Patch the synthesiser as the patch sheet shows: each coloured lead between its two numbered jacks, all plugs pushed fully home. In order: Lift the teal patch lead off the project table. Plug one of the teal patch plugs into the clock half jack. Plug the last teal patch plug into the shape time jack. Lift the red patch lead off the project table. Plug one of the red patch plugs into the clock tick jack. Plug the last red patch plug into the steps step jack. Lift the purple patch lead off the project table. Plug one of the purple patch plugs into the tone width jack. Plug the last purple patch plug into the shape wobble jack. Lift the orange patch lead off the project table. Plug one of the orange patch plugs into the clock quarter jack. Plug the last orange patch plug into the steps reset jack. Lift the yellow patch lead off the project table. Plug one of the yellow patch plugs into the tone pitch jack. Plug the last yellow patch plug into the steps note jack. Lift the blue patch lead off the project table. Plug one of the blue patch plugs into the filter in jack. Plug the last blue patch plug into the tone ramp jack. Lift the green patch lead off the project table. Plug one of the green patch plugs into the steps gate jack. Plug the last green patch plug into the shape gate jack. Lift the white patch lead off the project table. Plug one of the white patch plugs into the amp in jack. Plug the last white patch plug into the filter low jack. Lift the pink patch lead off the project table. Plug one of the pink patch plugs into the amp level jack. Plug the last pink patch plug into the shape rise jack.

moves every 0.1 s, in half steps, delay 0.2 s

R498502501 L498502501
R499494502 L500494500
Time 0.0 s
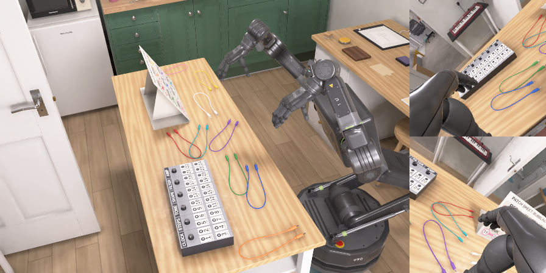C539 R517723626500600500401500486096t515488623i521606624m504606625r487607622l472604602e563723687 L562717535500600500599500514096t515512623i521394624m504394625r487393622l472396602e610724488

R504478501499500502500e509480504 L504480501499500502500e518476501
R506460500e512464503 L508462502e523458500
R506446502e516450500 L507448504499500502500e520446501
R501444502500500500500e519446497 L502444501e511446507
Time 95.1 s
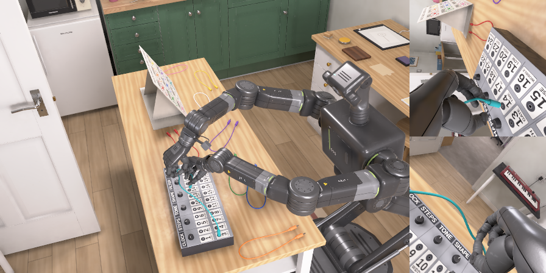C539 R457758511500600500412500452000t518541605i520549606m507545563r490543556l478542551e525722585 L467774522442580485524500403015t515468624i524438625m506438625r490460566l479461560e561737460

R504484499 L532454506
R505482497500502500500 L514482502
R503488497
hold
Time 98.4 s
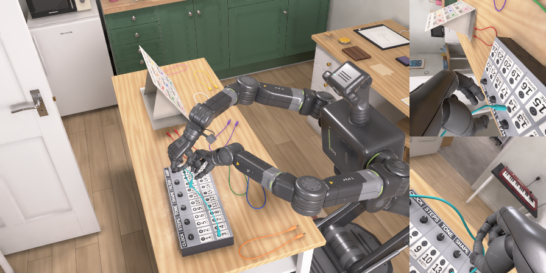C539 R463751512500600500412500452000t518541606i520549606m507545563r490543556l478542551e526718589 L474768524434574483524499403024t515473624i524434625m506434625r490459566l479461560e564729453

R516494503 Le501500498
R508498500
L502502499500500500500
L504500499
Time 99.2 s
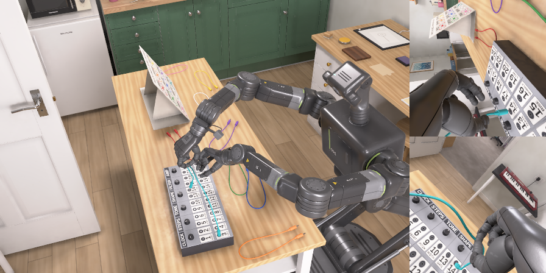C539 R468749513500600500412500452000t518541606i520549606m507545563r490543556l478542551e527717593 L478767525428567482524500403024t515473624i524434625m506434625r491459566l479461560e566727449

L481548492499502525500
L475550492499502525500
L473540492499500516500
L475526494
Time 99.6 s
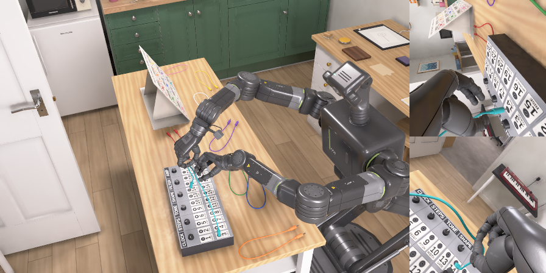C539 R468749513500600500412500452000t518541606i520549606m507545563r490543556l478542551e527717593 L475773524421558482523501403024t515473624i524434625m506434625r491459566l479461560e566734448

L480514496
L489512496
hold
L501502498
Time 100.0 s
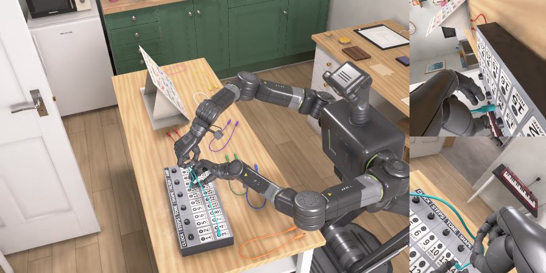C539 R468749513500600500412500452000t518541606i520549606m507545563r490543556l478542551e527717593 L469779522417553481523502403024t515473624i524434625m506434625r491459566l479461560e565741449

hold
hold
Lt500495500i500504500m500505500
hold
Li500504500m500505500
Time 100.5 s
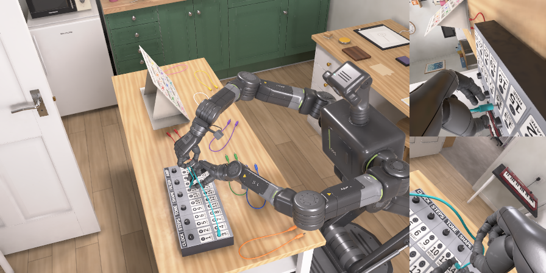C539 R468749513500600500412500452000t518541606i520549606m507545563r490543556l478542551e527717593 L468779522417553481523502403023t515472624i524435625m506434625r491459566l479461560e564742450

Lt500496500i500505500m500505500
Lt500496500m500505500
Lt500496500i500505500m500505500
Lt500496500i500505500m500505500
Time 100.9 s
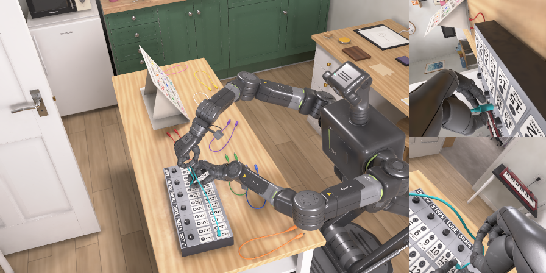C539 R468749513500600500412500452000t518541606i520549606m507545563r490543556l478542551e527717593 L469779522417553481523502403012t515467624i524440625m506440625r491459566l479461560e564742450

Lt499500500i500505500m500505500
Lt500499500i499501500m500501500
Lt500493498i499502499m500502499r500500499l500500499
Lt501486496i498504498m500503497r499500497l500500497
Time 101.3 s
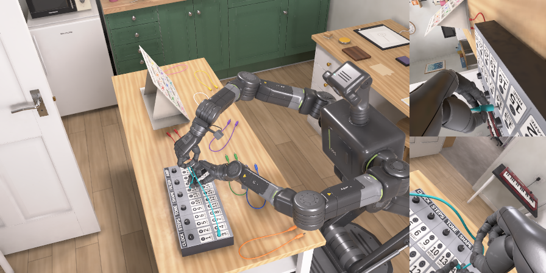C539 R468749513500600500412500452000t518541606i520549606m507545563r490543556l478542551e527717593 L469779522417553481523502403007t515466625i525444626m506445626r491459566l479461560e564742450

Lt502483494i499507497m499506496
Lt502486495r500500497l501500497
Lt502486495i498509497m499507497r500500497l501499497
Lt501488496
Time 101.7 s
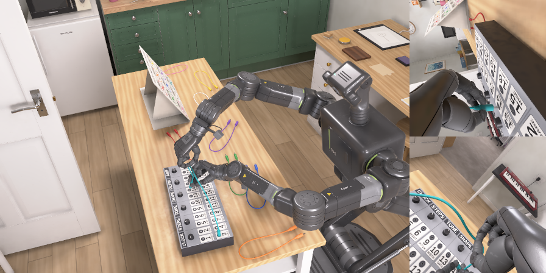C539 R468749513500600500412500452000t518541606i520549606m507545563r490543556l478542551e527717593 L469779522417553481523502403003t515462624i524443626m506446624r490460564l479461557e564742450

Li497510496m500504499r500500497l500500498
Li498511496r500500497l500500498
R502500499 L502496499
R499498498 L501488498502500499500m500503499r500499497l500499498
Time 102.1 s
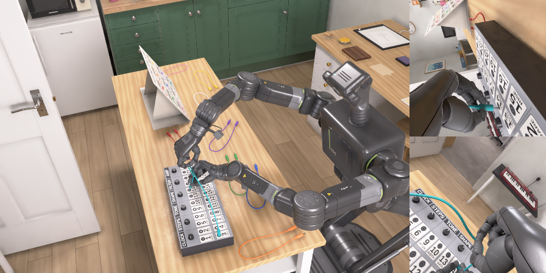C539 R468749513500600500412500452000t518541606i520549606m507545563r490543556l478542551e527717593 L469779522417553481523502403002t515462624i524443626m505448624r490460561l479461555e564742450

R490504491 L499486498507502492500
R479514481 L497490497512502481500e497442516
R468522475 L494492494516502476500r500499498l500499499e499440518
R464522474501500502500 L490490491518502474500e498470514
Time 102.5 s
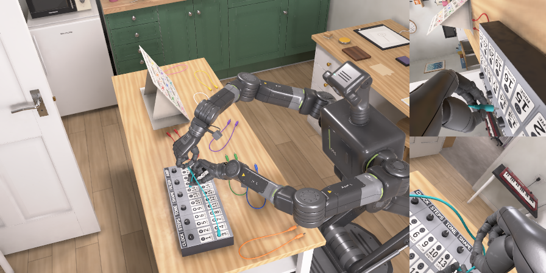C539 R466749512500600500412500452000t518541605i520549606m507545563r490543556l478542551e527717592 L468777522419557484523505403002t515462624i525443626m506448625r490459558l479460552e564739450

R466524475 L490492491518502474500e498508506
R466524475 L493490496518504474500t503487496r499499499l500499499e493532508
R471520479 L495494496517504478500
R478514483 L497496497514502483500
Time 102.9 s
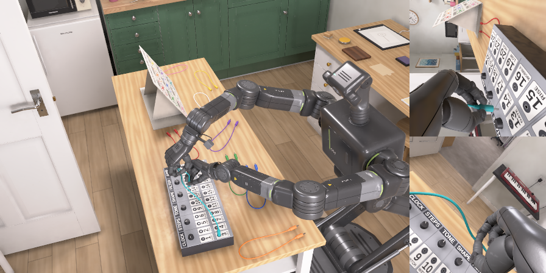C539 R459754507500600500412500452000t518541605i520549606m507545563r490543556l478542551e526720582 L466776521431572493523513404002t514462624i525443626m506448625r490458556l478459551e564732452

R488510490 L501500498507502490500
hold
hold
hold
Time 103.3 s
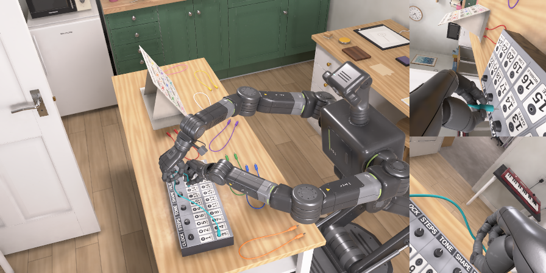C539 R454756503500600500412500452000t518541605i520549606m507545563r490543556l478542551e526722574 L465776521439579501522519404002t515462624i525443626m506448625r490457556l478458551e563738454

L502500499
R502504499 L503502497502498501500
R502508499 L503504497506500502500
R502512499 L503506497508500502500
R504512499 L503506497508500502500
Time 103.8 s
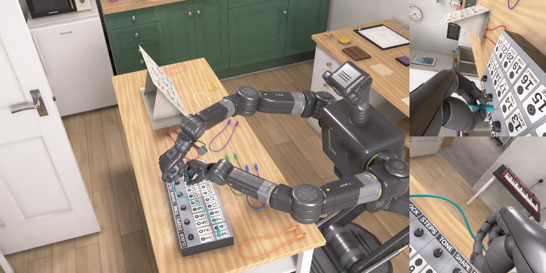C539 R454757503499600500412500452000t518541605i520549606m507545563r490543556l478542551e526722574 L465776521439579501523519404002t515462624i525443626m506448625r490457556l478458551e563739454

R504512499 L504508499506500502500
R504512499 L504510499504500501500t503488496i497511496
R502512501 L504510499
R502512501 L502510499
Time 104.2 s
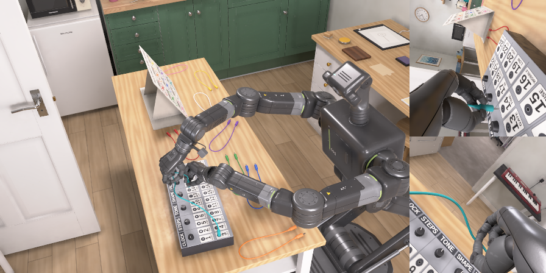C539 R454759503499600500412500452000t518541605i520549606m507545563r490543556l478542551e526724575 L465777520437578505522524406002t515462624i525443626m506448625r490457556l478458551e564742452

R504512501 L502512501
R504512499 L502512501
R504510499 L502510499
R502512499 L504512499
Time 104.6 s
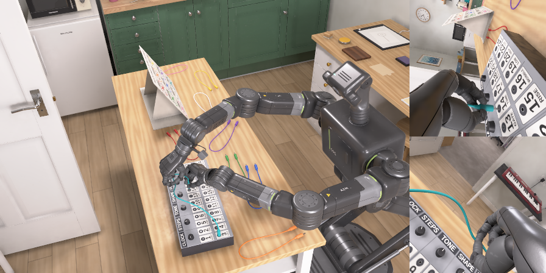C539 R454761503499600500412500452000t518541605i520549606m507545563r490543556l478542551e526725575 L465779520437578505522525406002t515462624i524443626m506448625r490457556l478458551e564743452

R502510501 L502512499
L502510499i497512495m501502499
hold
hold
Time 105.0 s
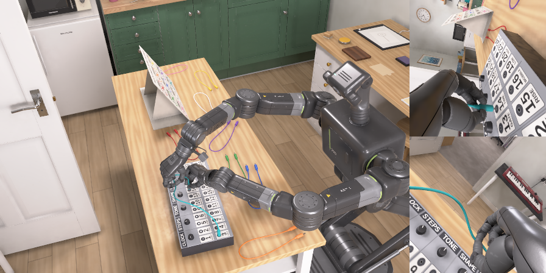C539 R454763503499600500412500452000t518541605i520549606m507545563r490543556l478542551e525726575 L465780520437577506522525406002t515462624i524443626m505448625r490457556l478458551e564744452

hold
Li497511496
L504502499t501494498i499505498m500501499
L504500499t500501500i501500500m500499500
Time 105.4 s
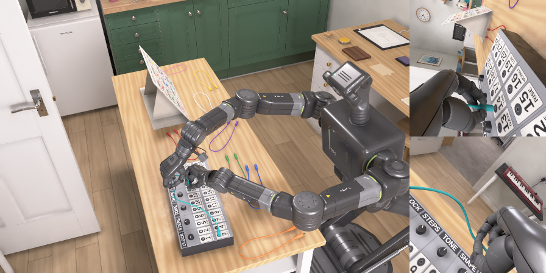C539 R454763503499600500412500452000t518541605i520549606m507545563r490543556l478542551e525726575 L465781520437578506522525406002t515462624i524443626m506447625r490457556l478458551e564745452

Li500499500
L502498501496500499500t500502500i499499500m500498500
L501496504486500498500t500502500i499498500m500497500
L500492508474500496500t500503500i500497499m500496500
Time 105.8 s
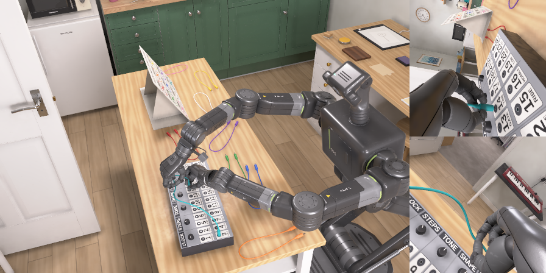C539 R454763503499600500412500452000t518541605i520549606m507545563r490543556l478542551e525726575 L465780520437578506522525406004t515463624i525441626m506447625r490457556l478458551e564744451

L501490511468500494500t500504500i500496499m500496500e487448548
L501490509469498493500t500502500i500498500m500496500r500500501l500500501
L503494505480498496500m500496500r500500503l500502504
Lt500501500i499501500m500497501r501503505l500501503
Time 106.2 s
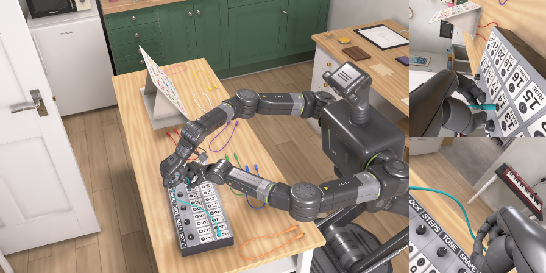C539 R454763503499600500412500452000t518541605i520549606m507545563r490543556l478542551e525726576 L465779521440580491523506403012t515467624i524437625m506442624r490457556l478458551e561735460

L503500497498500499500r500502506l501501504
L502500499r500501503
Lr500500502l501502504
Lr500500502
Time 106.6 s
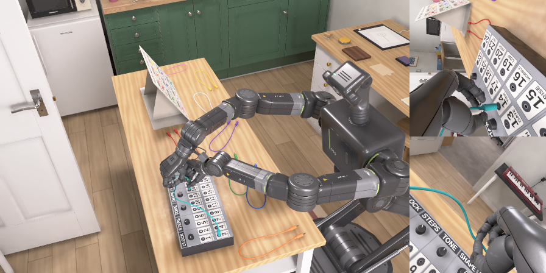C539 R454763503500600500412500452000t518541605i520549606m507545563r490543556l478542551e525726575 L465778521442580486524500403014t515468624i524438625m506439625r490460560l478459554e561734462

Ll501501503
Lr500500502
Lr500500502
Lt500497500i500504500m500504500r500500502l500500501
L504500499499500502500t500496500i500505500m500505500
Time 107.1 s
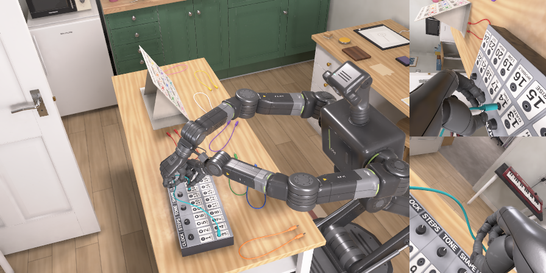C539 R454763503499600500412500452000t518541605i520549606m507545563r490543556l478542551e525726575 L465778522442580486524500403015t515468624i523438625m506439625r490460564l479461559e561734462

Lm500505500
L506500500t500496500i500505500m500505500
Lt500496500i500505500m500505500
Lt500501500i500501500m500505500
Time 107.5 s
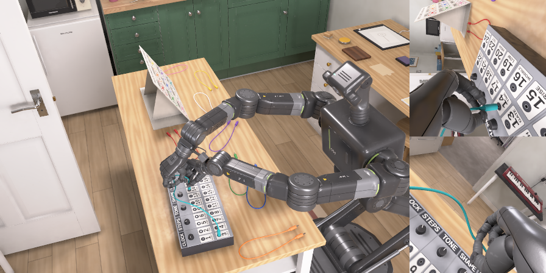C539 R454763503499600500412500452000t518541605i520549606m507545563r490543556l478542551e525726575 L465778522441580486523500403007t515465624i524442625m506444625r490460566l479461560e561733462

Lt501495498i499503498m500502498
Lt502486495i498507497m499504497r500500497l500500498
Lt503479492i498510496m499506495l501500497
Li498511496m499507497r500500497
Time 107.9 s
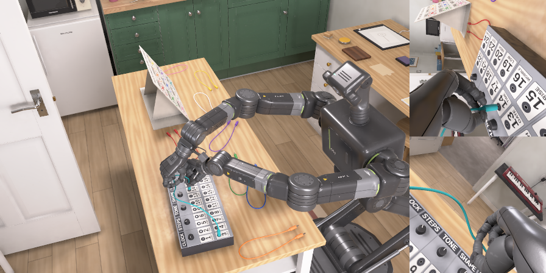C539 R454763503499600500412500452000t518541605i520549606m507545563r490543556l478542551e525726575 L465778522441580486523500403003t515464624i524443625m506449624r490460566l479461560e561733461

L502504499t503482493r500500497l501499497
L503506497i498512496r500500497
L504510495t503482493i497513496l500500498
L502514492i497513495m500503498r500500497l500500498
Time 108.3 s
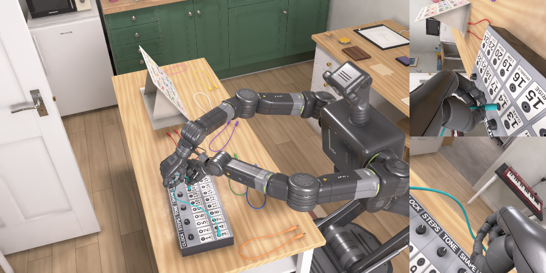C539 R454763503499600500412500452000t518541605i520549606m507545563r490543556l478542551e525726575 L465778522441580486523500403000t514460623i524443626m505453622r490460561l479460555e561733461

L502520494500500500500
L502526494i497514495r500499497l500499498
L502530494
L500536494
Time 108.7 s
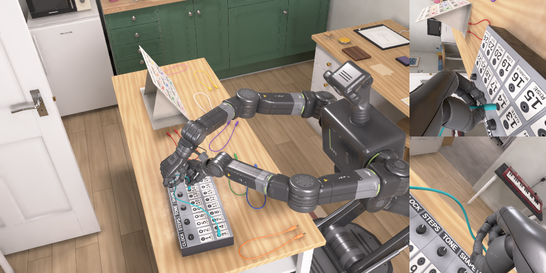C539 R454763503499600500412500452000t518541605i520549606m507545563r490543556l478542551e525726575 L465779522441579487523501403000t514459623i524443626m505453622r490460558l479460553e561734461

L500540494t504482493r500499499l500499498
L501540496
hold
Lm500505498r499499499
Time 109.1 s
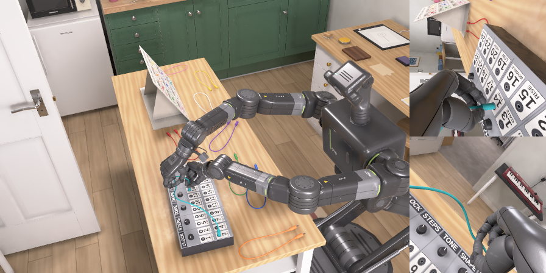C539 R454763503499600500412500452000t518541605i520549606m507545563r490543556l478542551e525726575 L465781521440579487524501403000t512459623i523442626m505452623r490459557l478459552e561736461

hold
hold
Rt503519488i504484488 L503516497t505483494i498514495r500499500
Rt501507496i501496496m500500502r500499502l500499501 L503504497t504492497i499507497m500498500r500501502l500501501
R502502501t498487504i497518503m500497506r500499503l501499503 L503500497t504506501i500497499m501488502r500502506l501502505
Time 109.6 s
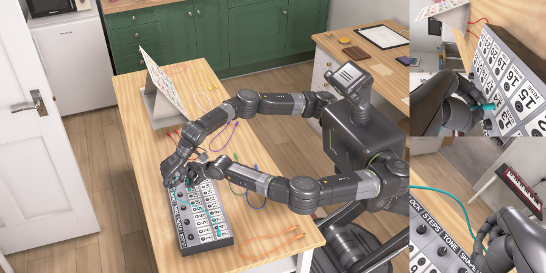C539 R454763503499600500412500452000t518541606i520549606m507545563r490543556l478542551e525726575 L465781521440579487524501403000t511459623i523442626m506452623r490458556l478459551e561736460

Rt497474504i496530504m500500507r500499506l501498508 L504500499t503513501i500491499m500484501l501502508
Rt497472505i495531504m500500506r500499505 L508494500t503515502m500483502
R506498502m500501506 L514484502t502512501m500491501r500500502
R508500502t500493500i499506500r500500502l500500502 L518478501t500504501i500498500r500500502l500500502
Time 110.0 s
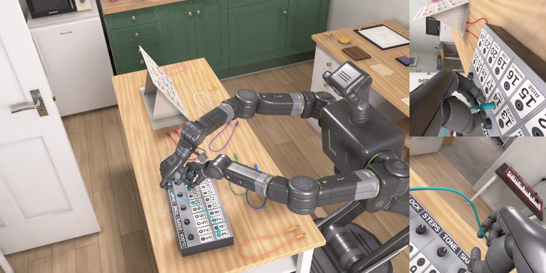C539 R454764503499600500412500452025t515520610i516575611m507544570r490541562l479540557e525726576 L465781521441580486524500403018t515469624i524435625m506437625r490460562l479461558e561735460

R508498502i500499500r500500502 L524478503r500500502e505472489
R508494500t500500499i500498500r500500502e503490497 L540476506t500499500i500501500r500500502e510460480
R508490500i500499500r500500502 L558472509r500500502e517450472
R508486500 L565468512r500500502e521446471
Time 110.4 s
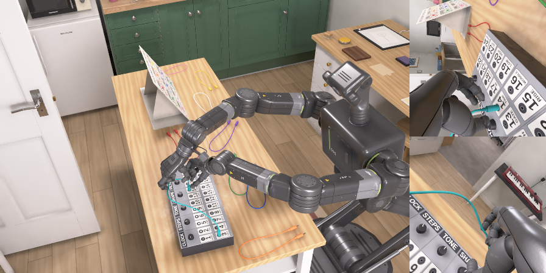C539 R454763504499600500412500452034t515513610i515581611m507544574r490541564l479539559e525726577 L469777522441580486524500403026t515474625i524433626m506433625r490460564l478461559e562731458

R510488503r500500501 L567470512
R508486502 L567470512
R512486502 L565472512
R526476496 L546480508
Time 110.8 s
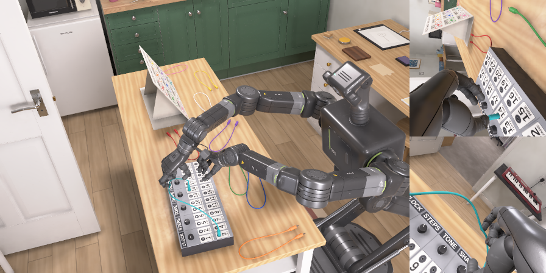C539 R456760504499600500412500452034t515513609i515580611m507544574r490541565l479539559e526724577 L482770525441579486524500403025t515473625i524434626m506433625r490460566l479461560e566720452

R540466491 L524492503
R550458488 L508498500
R554460487
R559460487
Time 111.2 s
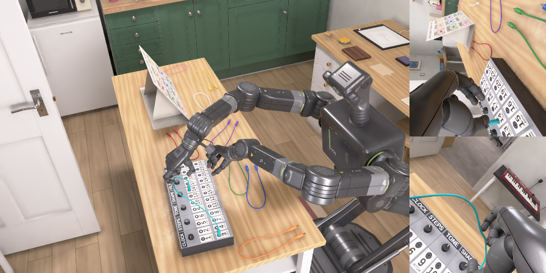C539 R463753503499600500412499452034t515513609i515580611m507544574r490541565l479539559e526719580 L489766526441580486524500403025t515473625i524434626m506433625r490460566l479461560e570714449

R560464487e510466507
R565466485499500498500
R568468483
R566466483
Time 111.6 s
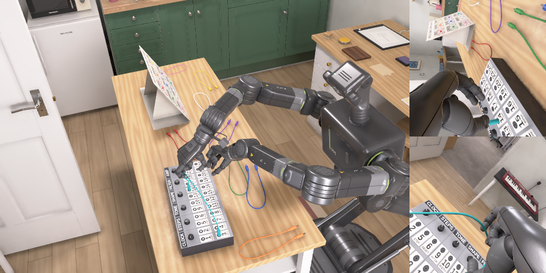C539 R473746501499600500412499452034t515513609i515580611m507544574r490541565l479539559e528714583 L489766526441580486524500403025t515473625i524434626m506433625r490460566l479461560e570714450

R556454488
R540440493
R521430500
R511424504e520462481
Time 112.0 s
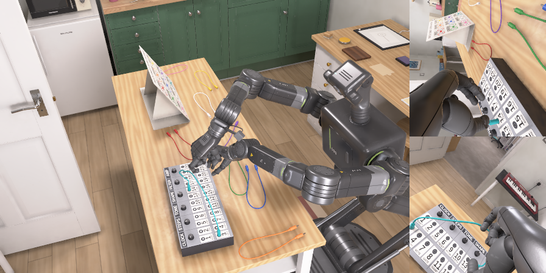C539 R485737498500600500412500452034t515513609i515580611m507544574r490541565l479539559e530709584 L489766526441580486524500403025t515473625i524434626m506433625r490460566l479461560e570713450

R510430503
R508454502
L502500501
hold
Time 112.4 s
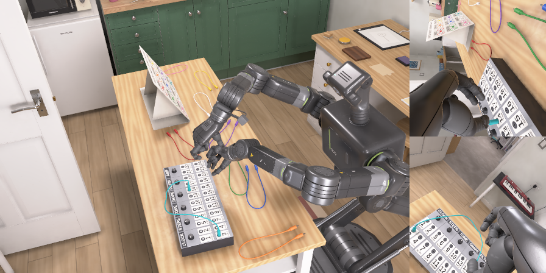C539 R488722499500600500412500452034t515513609i515580611m507544574r490541565l479539559e534702581 L489766526441580486524500403025t515473625i524434626m506433625r490460566l479461560e570714450

hold
hold
hold
hold
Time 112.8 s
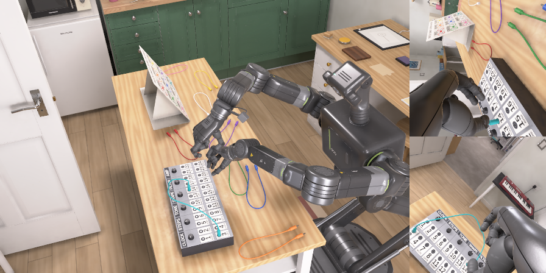C539 R488721499500600500412500452034t515513609i515580611m507544574r490541565l479539559e534701581 L489766526441580486524500403025t515473625i524434626m506433625r490460566l479461560e570714450

R502502501
hold
hold
R494502527500498500500t501506497i501495497 L518498482
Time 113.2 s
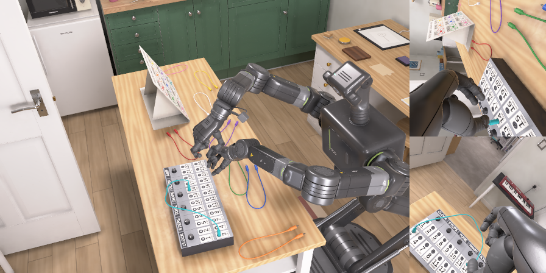C539 R488721499500600500412500452034t515513609i515580611m507544574r490541565l479539559e534701581 L489766526441580486524500403025t515473625i524434626m506433625r490460566l479461560e570714450

R483506555500496500500t502512497i502489497 L534494464e524484463
R472510584498494499500t502512498i502489498 L549490448499500502500e537476447
R468516597498492499500t501510499i501491499 L558488440499502502500
R466526605498490499500t501507500e496530587 L562488435499502502500
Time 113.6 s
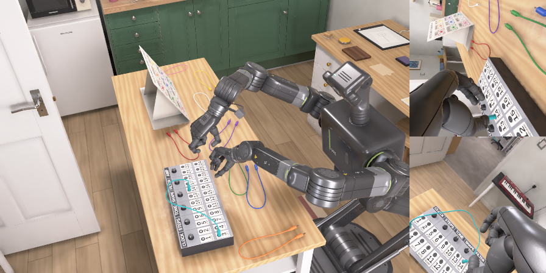C539 R485722506500600500413500450023t516521607i516573608m507544574r490541565l479539559e533702586 L493765522441579486524500403025t515473625i524434626m506433626r490460566l479461560e572712446

R466536603499490498500i501495500e501534584 L562488435
R468544599499492498500i500498500 L559490439
R468552597498492499500t500497498i501493498m500500499l500500499 L556490440500500500500
R470560591498492499500t500497500i500498500m500500501l500499500 L556490442499500502500e558496449
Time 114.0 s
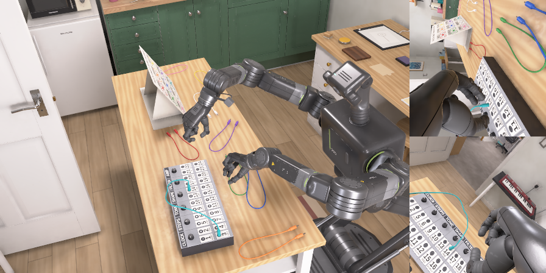C539 R477728527502600498417500445010t517530607i518566608m507544574r490541565l479539559e532708604 L506762509439578486523500403025t515473625i524434626m506433625r490460566l479461560e583709432

R472564585498492499500t500500499i500499500 L552490445e558496453
R472570584499492498500t501508498i501494498m500500499r500500499l501500499 L550492446e558502455
R473576582499492498500t500501500i500501500m499500500r500500501l501500500 L547492448498500499500e557506457
R474578578500494500500t500502499i500498499r500499500 L546492451e555508463
